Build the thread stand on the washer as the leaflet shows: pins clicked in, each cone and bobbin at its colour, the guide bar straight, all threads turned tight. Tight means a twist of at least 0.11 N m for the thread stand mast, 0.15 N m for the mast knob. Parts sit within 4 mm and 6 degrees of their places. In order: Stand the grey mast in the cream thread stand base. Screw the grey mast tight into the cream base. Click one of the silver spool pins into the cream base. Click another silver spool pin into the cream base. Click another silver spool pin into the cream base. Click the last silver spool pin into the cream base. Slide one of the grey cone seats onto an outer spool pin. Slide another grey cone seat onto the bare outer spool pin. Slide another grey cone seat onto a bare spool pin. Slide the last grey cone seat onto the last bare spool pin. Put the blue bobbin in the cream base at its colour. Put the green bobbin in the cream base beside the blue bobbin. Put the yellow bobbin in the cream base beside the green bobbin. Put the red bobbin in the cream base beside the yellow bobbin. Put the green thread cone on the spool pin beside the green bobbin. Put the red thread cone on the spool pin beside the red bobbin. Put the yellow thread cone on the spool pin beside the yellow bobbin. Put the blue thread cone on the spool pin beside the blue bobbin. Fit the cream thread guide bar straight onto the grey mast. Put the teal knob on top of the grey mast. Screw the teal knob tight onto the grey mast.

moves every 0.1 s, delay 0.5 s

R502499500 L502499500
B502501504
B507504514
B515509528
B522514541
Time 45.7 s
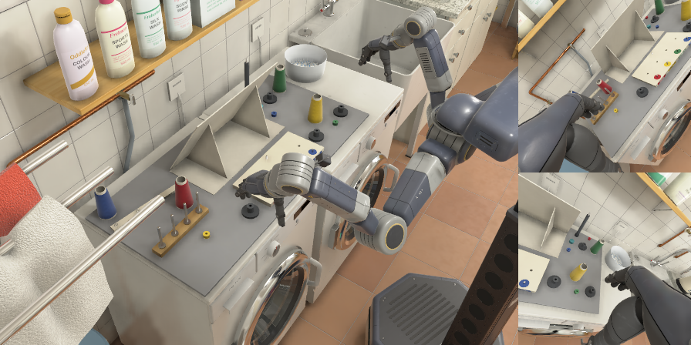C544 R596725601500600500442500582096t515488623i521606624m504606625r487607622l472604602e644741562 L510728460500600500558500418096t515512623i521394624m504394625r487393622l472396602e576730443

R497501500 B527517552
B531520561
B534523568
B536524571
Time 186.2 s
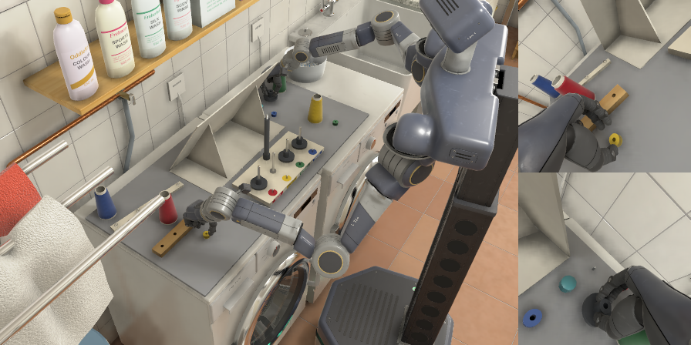C544 R517793667500600500410500543014t515532624i524561625m506562625r491540559l479540553e613711645 L466794499501600501569500428030t515476624i524431625m507430626r490460566l479461559e551762450

R520480449500501500500e507485499
R519481448
R517482448500502499500
R515483447499503499500e484495497
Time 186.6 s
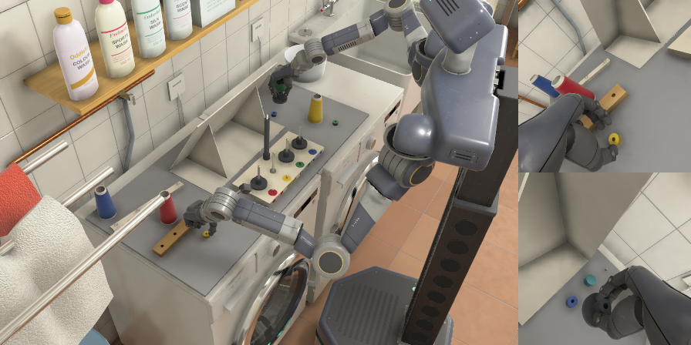C544 R527784649499600500409499542014t515532624i524561625m506562625r490542557l478541551e622699647 L466794499501600501569500428030t515476624i524431625m507430626r490460566l479461559e551762450

R512485446499503500500e476496496
R509487445500503500500e465499494
R506488444500504499500e454501490
R501490444500506499500e442504482
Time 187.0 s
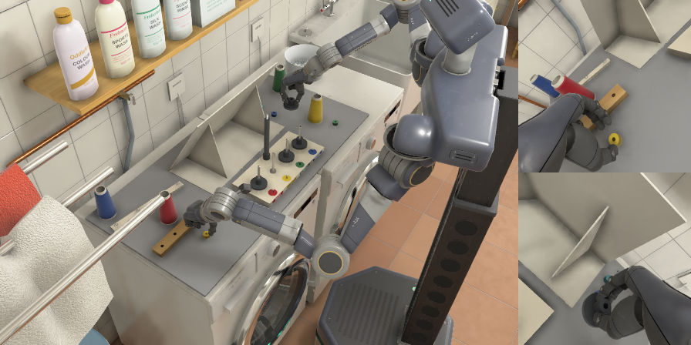C544 R535775627499600501410499543014t515532624i524561625m506562625r490542556l478541551e626693647 L466794499501600501569500428030t515476624i524431625m507430626r490460566l479461559e551763450

R495493444500507499500e435506474
R487496447500508500500e435509467
R480499452500509500500e440511460
R472503460500509500500e450512460
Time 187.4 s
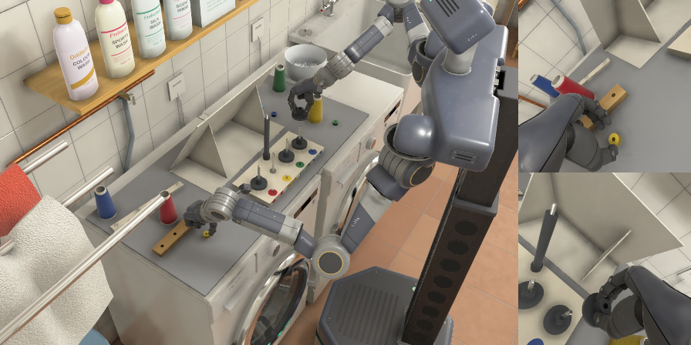C544 R541768603499600500412499547014t515532624i524561625m506562625r490542556l478541551e617692645 L466794499501600501569500428030t515476624i524431625m507430626r490460566l479461559e551762450

R466505469500509500500e461511463
R468506480500508500500e473508470
R474506489500507500500
R481504495499505501500
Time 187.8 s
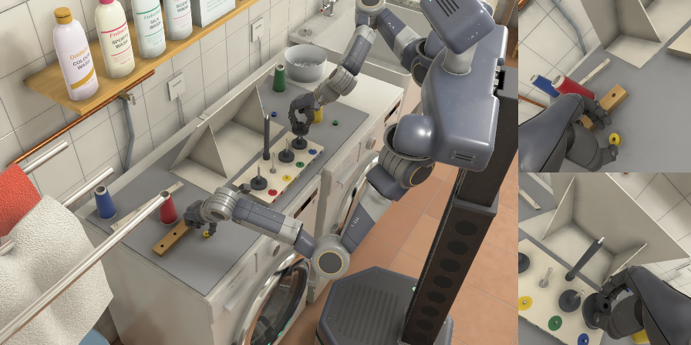C544 R538765579499600500418499557014t515532624i524561625m506562625r490542556l478541551e590694634 L466794499501600501569500428030t515476624i524431625m507430626r490460566l479461559e551762450

R489502498
R494501499500501500500
R496501500500501500500
R499500500
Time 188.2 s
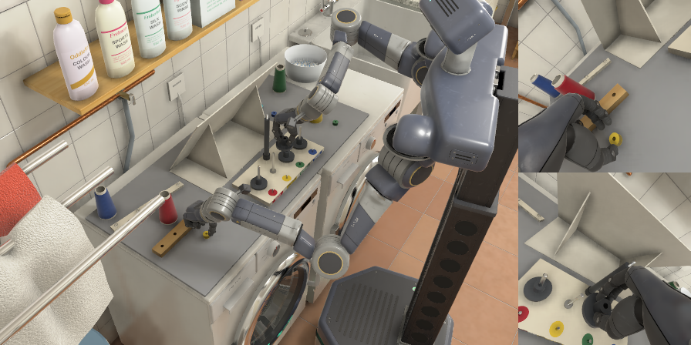C544 R524767565500600501426499568014t515532624i524561625m506562625r490542556l478541551e572699618 L466795499501600501569500428030t515476624i524431625m507430626r490460566l479461559e551763450

R501499500500500501500t500514496r500501500
hold
hold
hold
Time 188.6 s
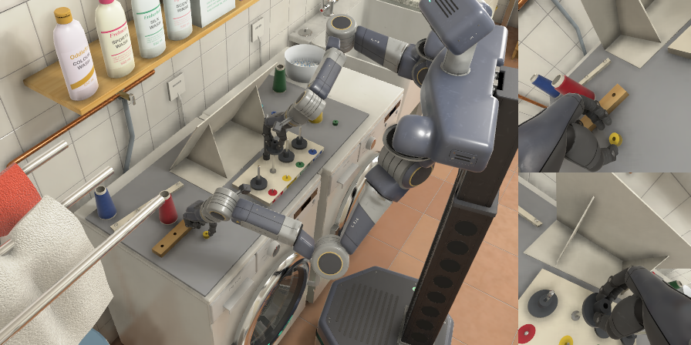C544 R518769563500600500430500571014t515532624i524561625m506562625r490542556l478541551e569701613 L466794499501600501569500428030t515476624i524431625m507430626r490460566l479461559e551763450

hold
R501500501
R502500502
hold
